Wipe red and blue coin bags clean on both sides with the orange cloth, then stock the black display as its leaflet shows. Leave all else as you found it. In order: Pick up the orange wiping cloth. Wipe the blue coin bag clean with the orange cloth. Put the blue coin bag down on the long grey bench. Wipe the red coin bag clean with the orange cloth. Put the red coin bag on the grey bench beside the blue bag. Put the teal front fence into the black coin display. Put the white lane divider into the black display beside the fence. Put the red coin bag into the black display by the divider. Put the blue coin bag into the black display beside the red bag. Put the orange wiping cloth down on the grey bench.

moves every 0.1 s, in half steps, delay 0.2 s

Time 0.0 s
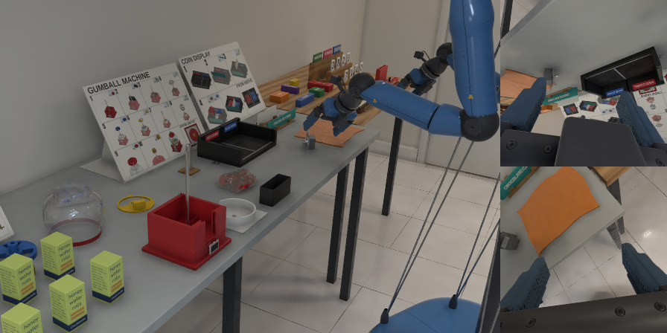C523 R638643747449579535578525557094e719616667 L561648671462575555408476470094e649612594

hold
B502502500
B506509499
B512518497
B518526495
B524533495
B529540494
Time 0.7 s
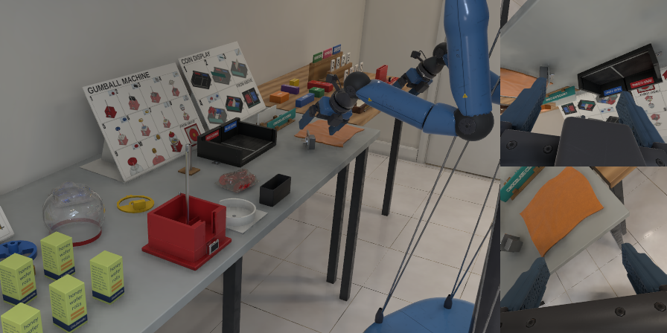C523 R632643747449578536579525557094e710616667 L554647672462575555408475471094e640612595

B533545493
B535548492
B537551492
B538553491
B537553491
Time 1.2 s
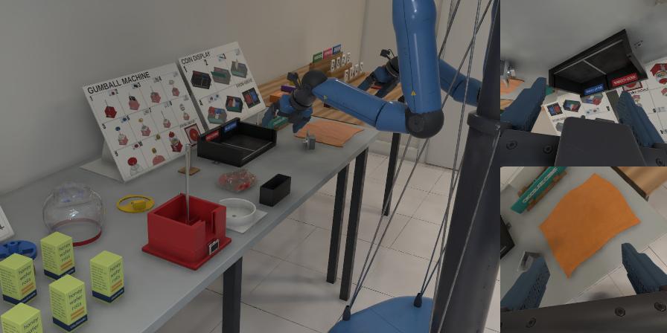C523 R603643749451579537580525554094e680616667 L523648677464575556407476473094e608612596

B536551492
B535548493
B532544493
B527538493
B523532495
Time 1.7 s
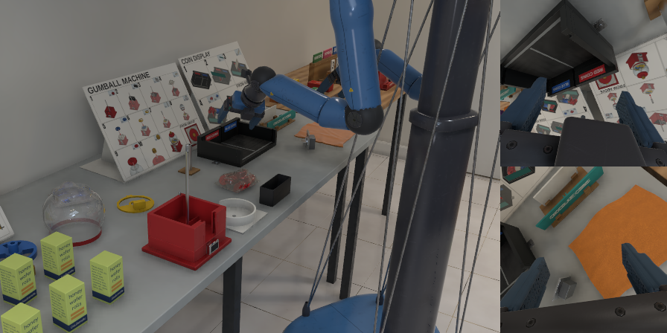C523 R572643752452579539582524552094e647616668 L490648682466575557406476476094e573612599

B518525496
B511516497
B505508499
hold
hold
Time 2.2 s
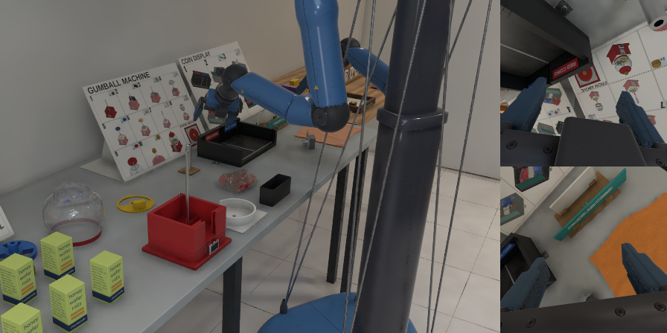C523 R559643754453579539583524551094e633616668 L476648685467575558406476477094e558612601

hold
hold
hold
hold
hold
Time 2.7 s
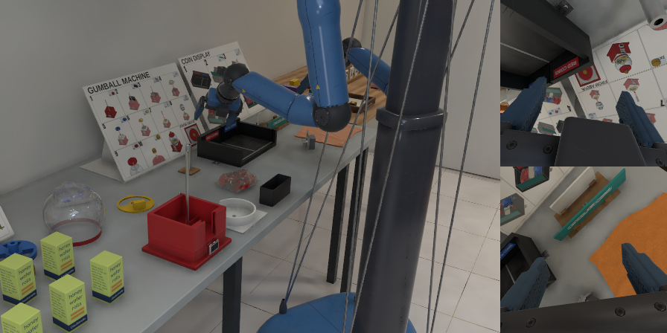C523 R560643754452579539583525551094e634616668 L477648685467575558406476477094e558612601

hold
R507502501493510503500
R512506504484522509500
R519510509473540513500
R528516510462556518500
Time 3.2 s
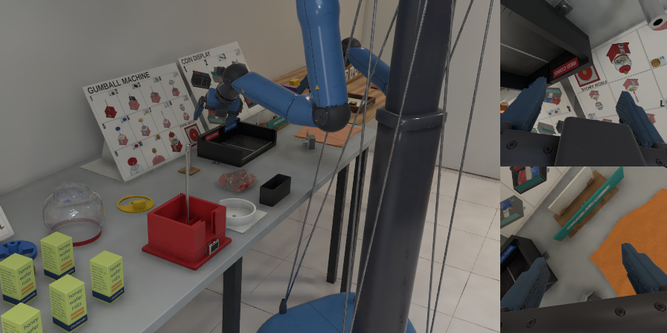C523 R561644754453580538586530542094e633616668 L477648685467575558406476477094e558612601

R533518512456564520500
R536518513455568521500
R538518513454572519500
R537518511456574518500
R537518511458574518500
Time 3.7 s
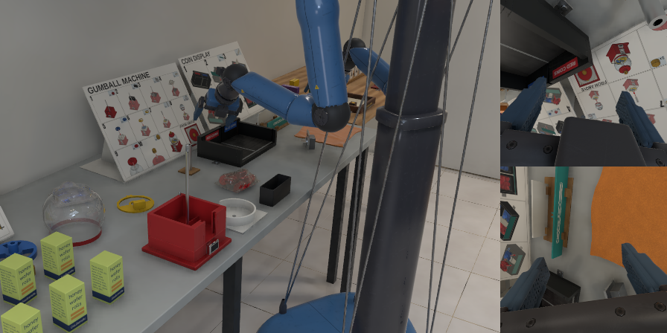C523 R570648758459586531582550471094e631616671 L477648685467575558406476477094e558612601

R537516511457574516500
R537514511459574515500
R539516510460576514500
R539516510462576512500
R539516510462576512500
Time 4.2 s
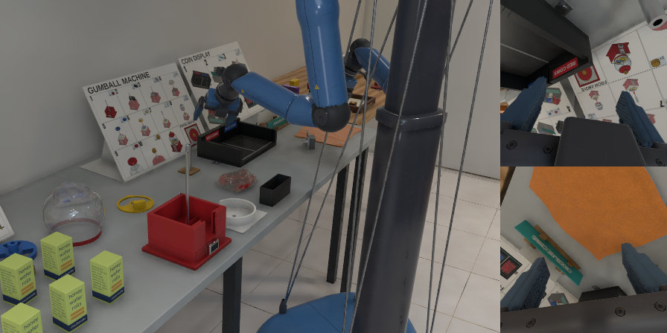C523 R581653760464591523528534410094e630616674 L477648685467575558406476477094e558612601

R536514509463574511500
R534512508466568507500
R526510505476552505500
R517506504486534504500
R509502501492516501500
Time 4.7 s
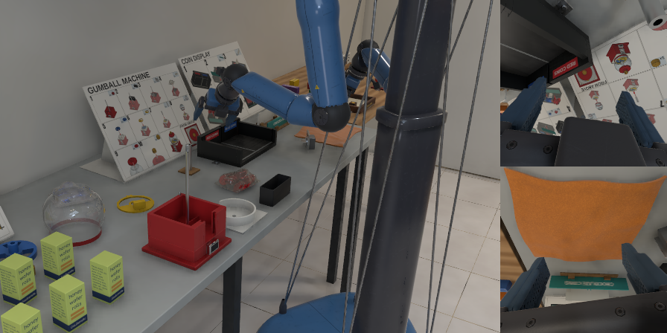C523 R590657763468594515464503407094e629616677 L477648685467575558406476477094e558612601

hold
hold
hold
R494510502
R492524506
R484540509
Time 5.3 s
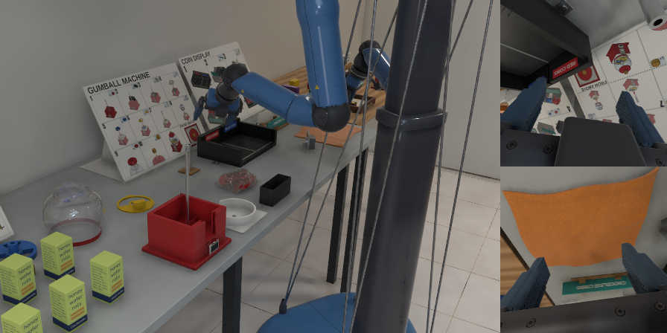C523 R591658763469594514458500409094e629616678 L477648685467575558406476477094e558612601

R479556511502500499500
R478562514
R478558514
R480550510
R485540506
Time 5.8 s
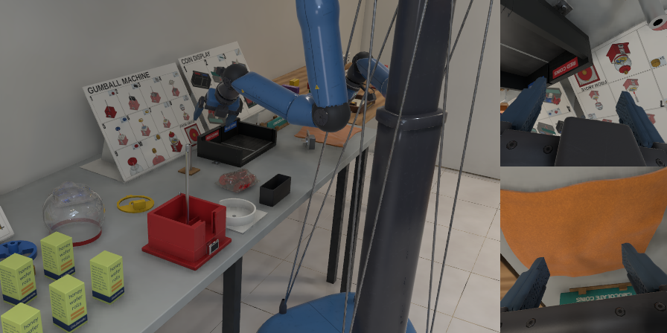C523 R586671766469594515458500409094e627615681 L477648685467575558406476477094e558612601

R489530505
R493524503
R494518502
R496510502
R498504501
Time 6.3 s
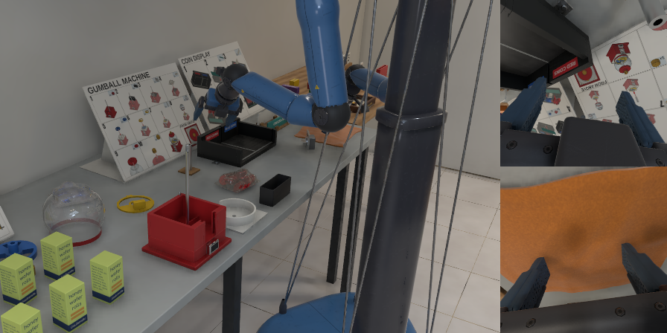C523 R582681768469594515458500409094e626615684 L477648685467575558406476477094e558612601

hold
hold
R500502500500500500490
R500502500500500500490
R500502500500500500490
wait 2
R500502500500500500490
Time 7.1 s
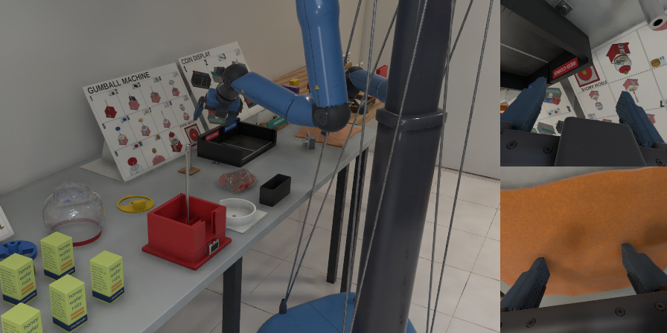C523 R582682768469594515458500409089e626615684 L477648685467575558406476477094e558612601

R500502500500500500490
R500502500500500500490
hold
R500502500500500500490
R500502500500500500490
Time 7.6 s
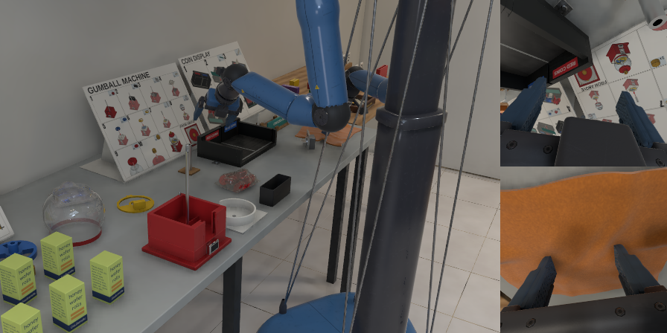C523 R582682768469594515458500409074e626615684 L477648685467575558406476477094e558612601

R500502500500500500490
R499502498500500500490
R499502498500500500490
R502502499500500500490
R502502499499500498490
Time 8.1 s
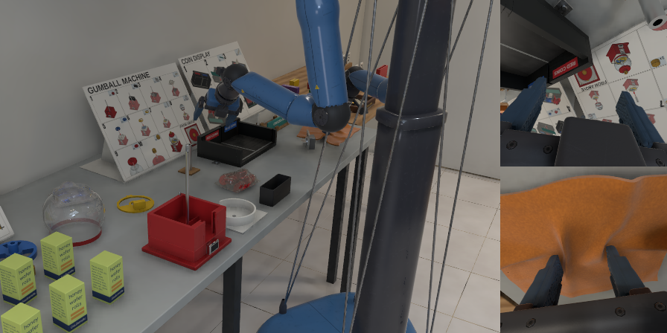C523 R582682768469594515458501409054e626615684 L477648685467575558406476477094e558612601

R500502500499500498490
hold
R502502499500500500490
R502502499500500500490
R499502498500500500490
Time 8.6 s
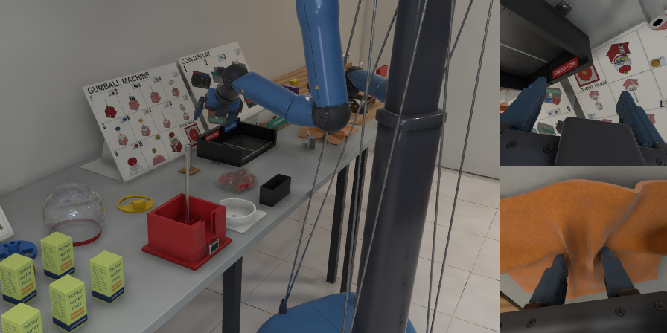C523 R582682768470594515458501409044e626615684 L477648685467575558406476477094e558612601

hold
R502502499500500500490
R502502499500500500490
R500502500500500500490
R499502498500500500490
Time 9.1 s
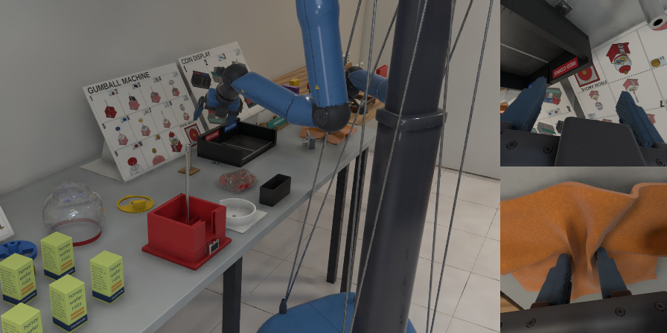C523 R582682768469594515458501409031e626615684 L477648685467575558406476477094e558612601

R499502498498500501490
R500504500498500501490
hold
R501502497500500500491
R501504497500500500492
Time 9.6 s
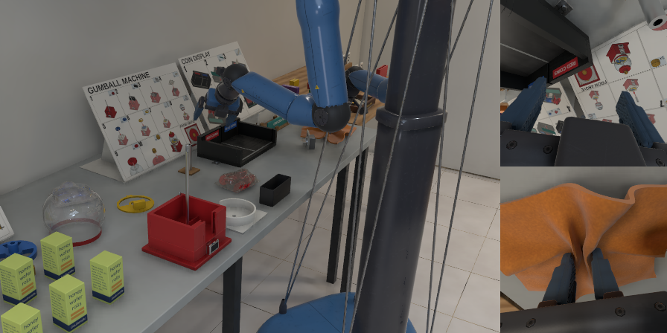C523 R582682768469594515458500409016e626615685 L477648685467575558406476477094e558612601

R501504497499500498495
R501504497499498498495
hold
R501502497498500501500
R501496497
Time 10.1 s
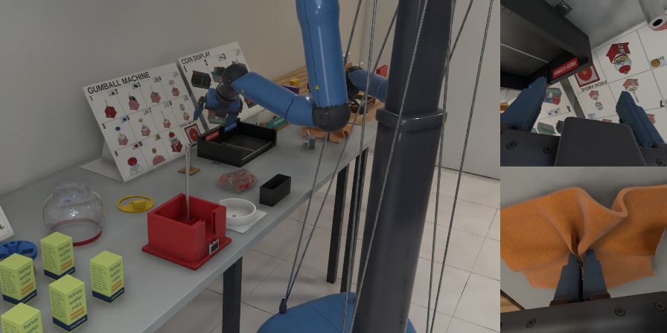C523 R582682768469594515458501409008e626615684 L477648685467575558406476477094e558612601

R499484498
R500470500
R500454500
R500440500
R500426500
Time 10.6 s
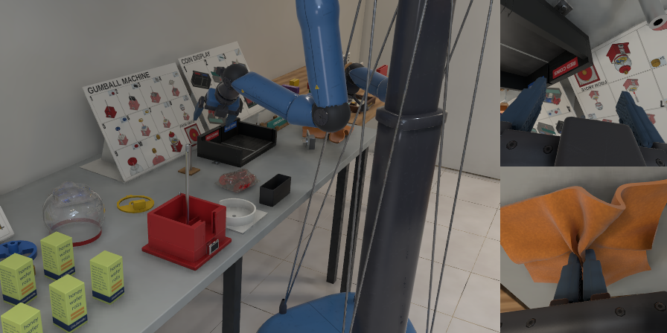C523 R582677768469594515458500409008e626615684 L477648685467575558406476477094e558612601

R500416500
R500412500
R500412500
R498426501
R498448501
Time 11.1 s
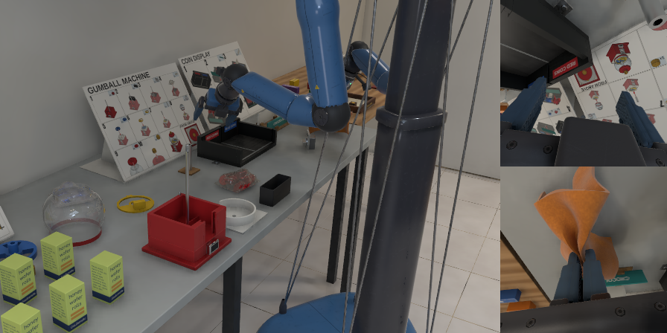C523 R582655768469594515458501409008e626615685 L477648685467575558406476477094e558612601

R500472500
R500488500
hold
hold
hold
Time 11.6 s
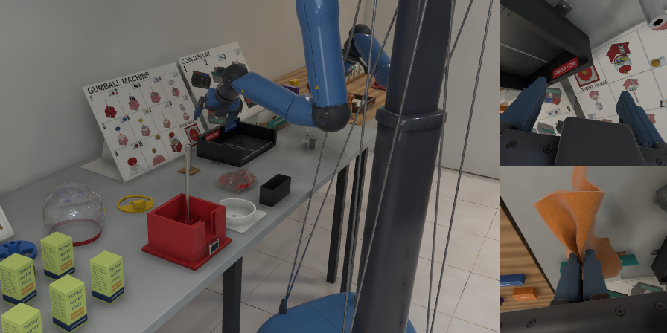C523 R582645768469594515458500409008e625614687 L477648685467575558406476477094e558612601

hold
L484494498495502504500
L464486496487502510500
L434478486477504518500
L411474474471506523500
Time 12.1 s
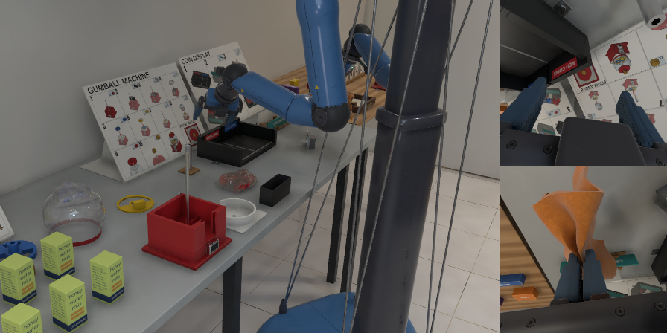C523 R582645768469594515458500409008e625614687 L475647685466576556406473479094e556613603

L399474455466504523500
L399476438463504522500
L403482423462506518500
L410492414461506516500
L416502407460508514500
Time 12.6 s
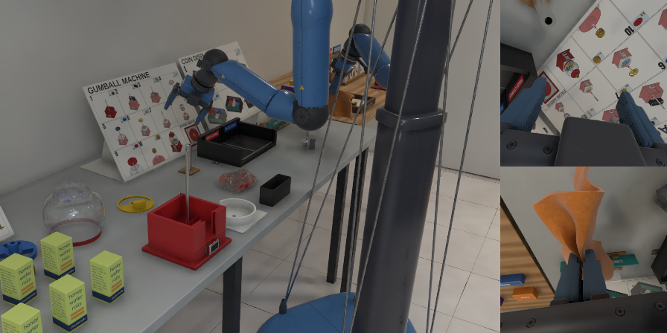C523 R582645768469594515458500409008e625614687 L449641673452581534413450496094e542616615

L423512402459512511500
R500500500 L426522401457516507500
L428530400454518504500
L429536402451524501500
L431540405450532499500
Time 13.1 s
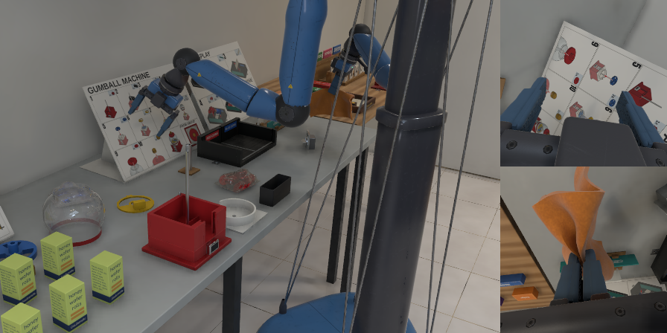C523 R582645768469594515458500409008e625614687 L427644647446584509420446526094e531616620

L433546411446540494500
L434550419444546491500
L438550433445552488500
L447548446449552487500
L463536463463540489500
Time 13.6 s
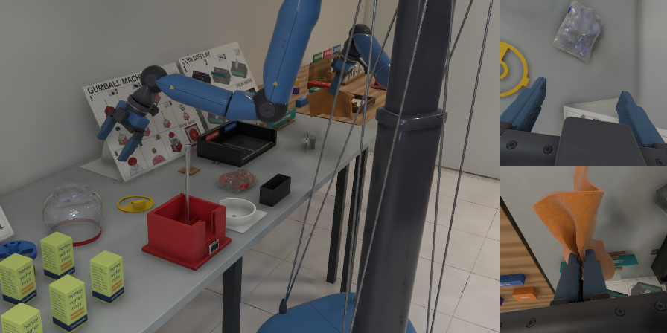C523 R582645768469594515458500409008e625614687 L408656623449585486438475574094e515613621

L479522481477526492500
L492510490488514496500
L497502497
hold
hold
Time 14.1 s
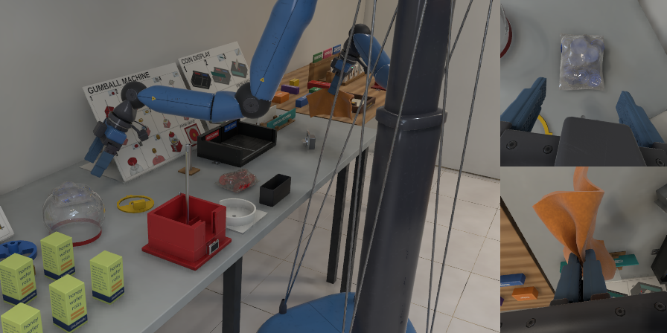C523 R582645768469594515458500409008e625614687 L400663616450584478460500592094e509611621

hold
L494506496
L488514492
L477526486
L466534481502498499500
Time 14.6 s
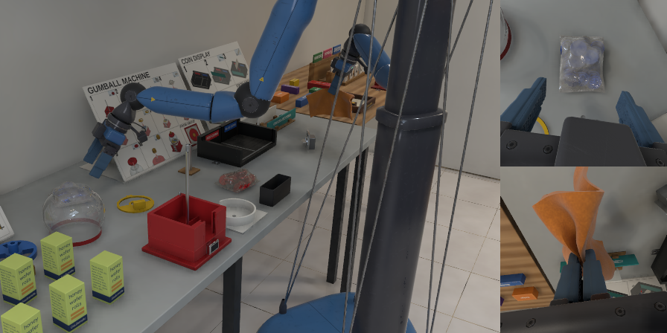C523 R582645768469594515458500409008e625614687 L399665615450584478460500592094e507611621

L466536480
L468536481
L473534487
L479532491
L484528492
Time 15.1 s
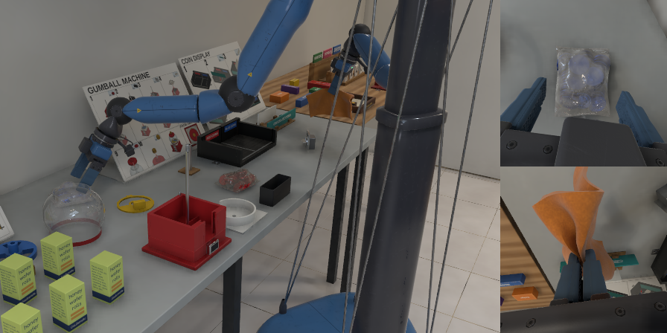C523 R582645768469594515458500409008e625614687 L390675610451584478459500591094e496606620

L485526491
L489518494
L492512497
hold
hold
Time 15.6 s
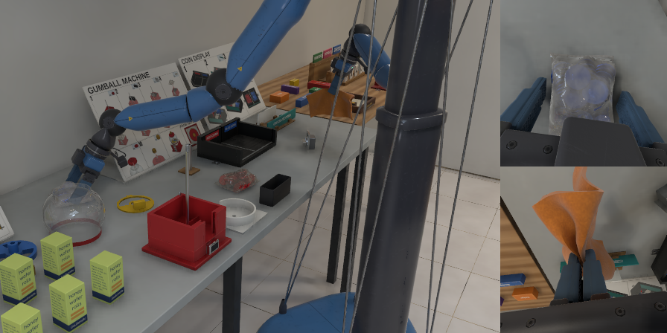C523 R582645768469594515458500409008e625614687 L386681609450584478459499591094e489602619

hold
hold
hold
L500500500500500500497
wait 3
L500500500500500500497
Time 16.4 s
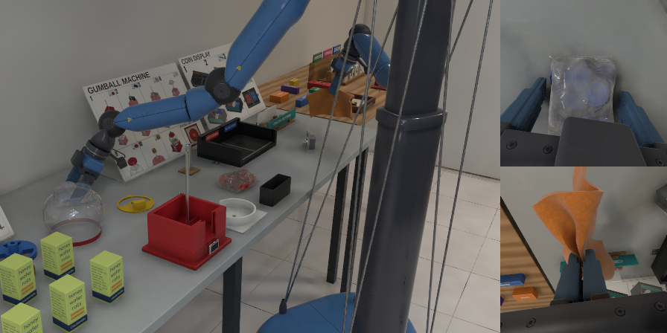C523 R582645768469594515458500409008e625614687 L386681609450584478459499591091e489602619

hold
L500498500500500500497
hold
L500500500500500500497
hold
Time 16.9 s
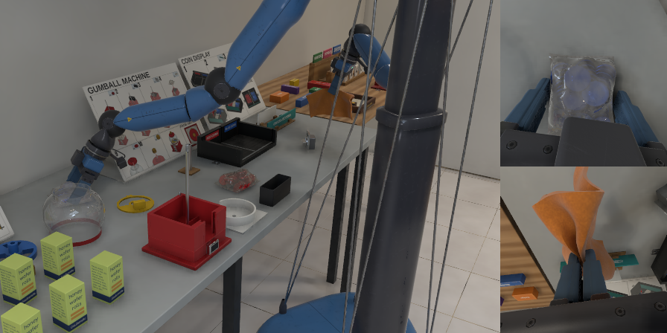C523 R582645768469594515458500409008e625614687 L386681609450584478459499591085e489602619

L500500500500500500497
hold
L500498500500500500497
hold
L502500499500500500497
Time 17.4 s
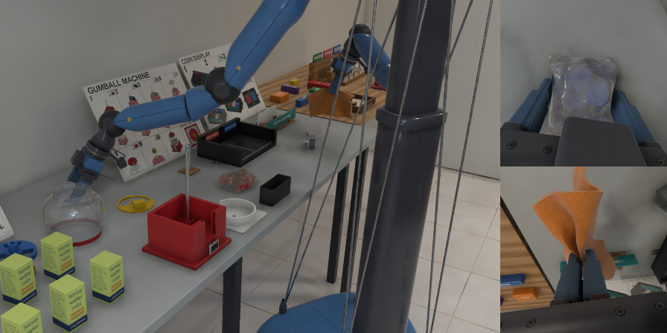C523 R582645768469594515458500409008e625614687 L386681609450584478459500591076e489602619

hold
L500500500500500500497
hold
L500498500500500500497
hold
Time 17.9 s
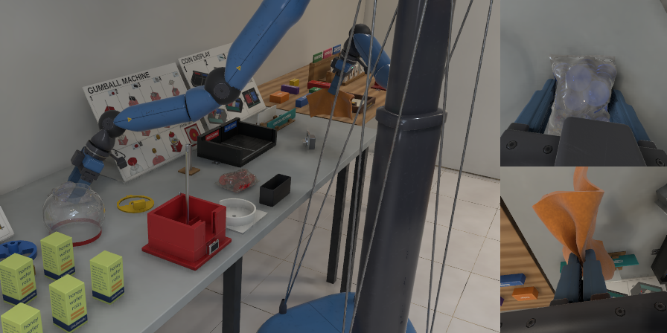C523 R582645768469594515458500409008e625614687 L386681609450584478459500591071e489602619

L500500500500500500497
hold
L500498500500500500497
hold
L502500499500500500497
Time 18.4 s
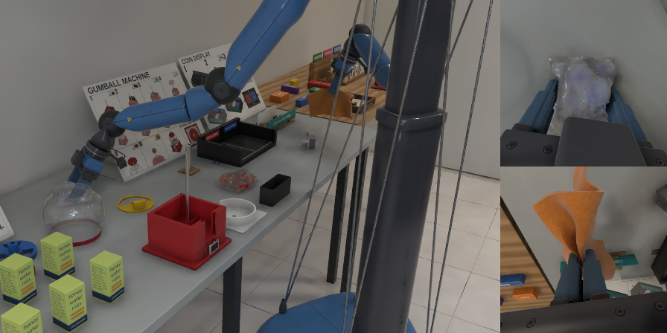C523 R582645768469594515458500409008e625614687 L386681609450584478459500591063e489602619

hold
L500500500500500500497
hold
L500498500
hold
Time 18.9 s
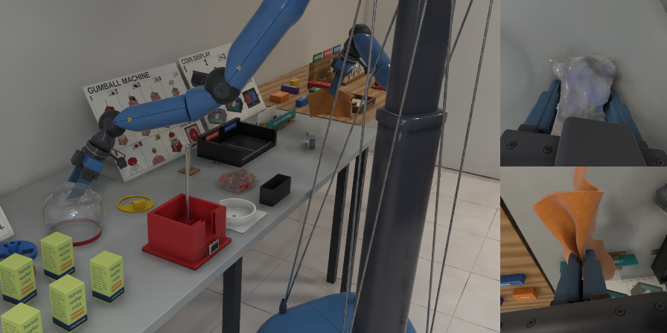C523 R582645768469594515458500409008e625614687 L386681609451584478459500591058e489602619

L500500500500500500497
L500500500500500500496
L500498500
L500494500
L500486500
L500474500498500501500
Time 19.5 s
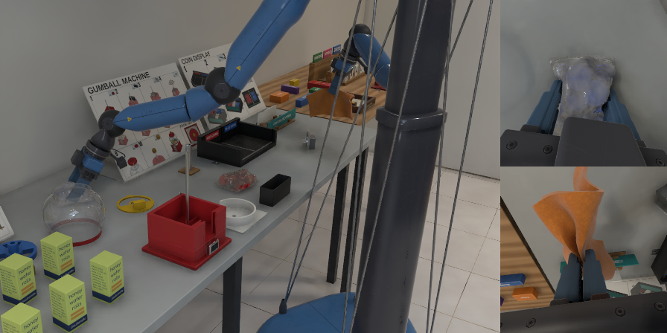C523 R582645768469594515458500409008e625614687 L386681609451584478459500591055e489602619

L503464501498502501497
L503452501500502500496
L503444501500500500500
L504444500
L504450500
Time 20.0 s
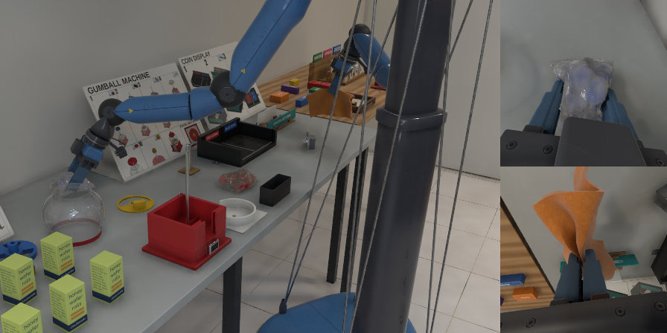C523 R582645768469594515458500409008e625614687 L386670609450584478460500592052e494605619

L501464502
L501478502
hold
hold
hold
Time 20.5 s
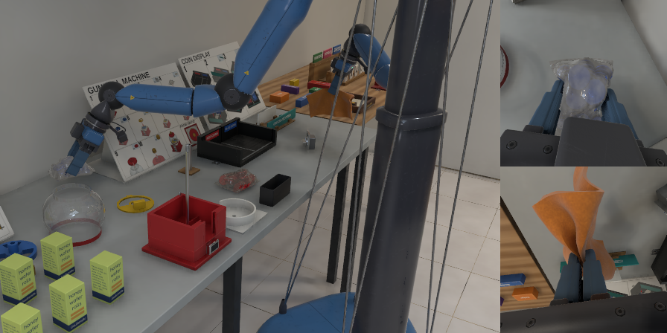C523 R582645768469594515458500409008e625614687 L387662609450584478460500592052e496606619

L493486494499500503500
L487472490498498505500
L478452483497498508500
L471436477496498510500
L468426474496496510500
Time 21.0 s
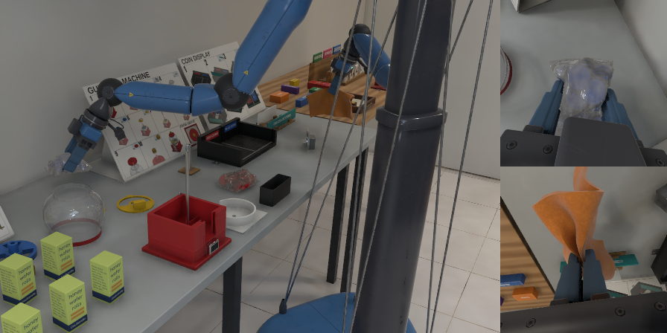C523 R582645768469594515458500409008e625614687 L384656607448582476459500591052e495605619

L469430476496496510500
L477446481498498510500
L486466488
L493482494499500503500
hold
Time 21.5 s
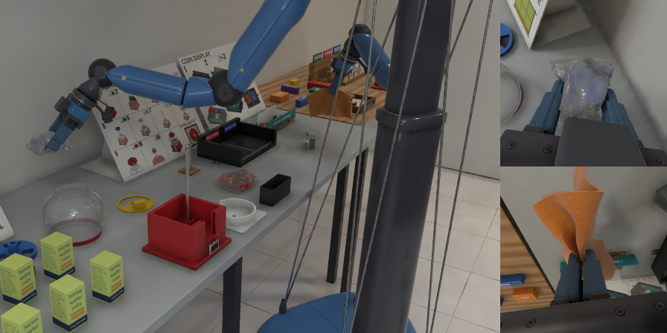C523 R582645768469594515458500409008e625614687 L377640602442577473457499590052e491603618

hold
hold
B500498500
B501491500
B502481500
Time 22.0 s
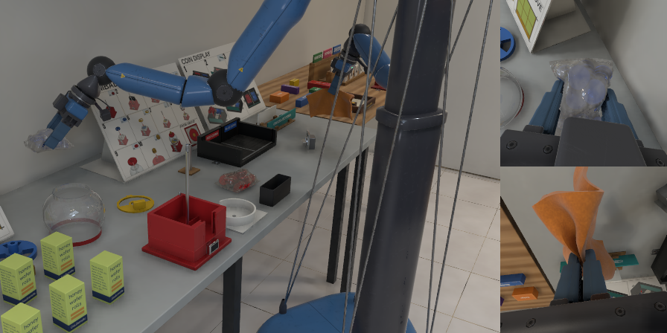C523 R582645768469594515458500409008e625614688 L377640602441576473457499590052e491603618

B504471500
B505462499
B505453499
B505447500
B506442500
